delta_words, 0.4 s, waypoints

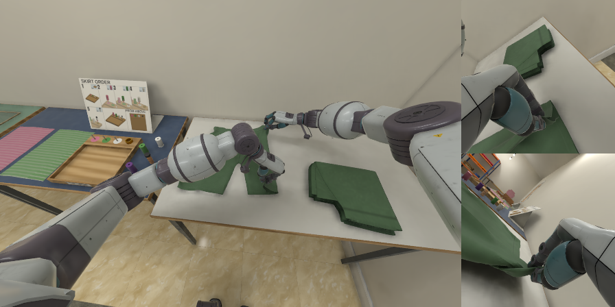R 216 581 710, -51 78 37, -80 -58 13, 0, tips 20 46 154, 35 61 154, 5 61 153. L 156 575 344, -2 100 0, -100 -2 2, 0, tips 19 -44 154, 26 -62 154, 6 -62 154. Base. Camera 662, 0 76 65, 100 0 0

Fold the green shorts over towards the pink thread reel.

R left 23 up 30 away 2 tipnear 3 cw 6 open 1t505529489i493482492m501493497 L left 6 up 62 tipaway 0t505468488i503519492m500507496 B500500500
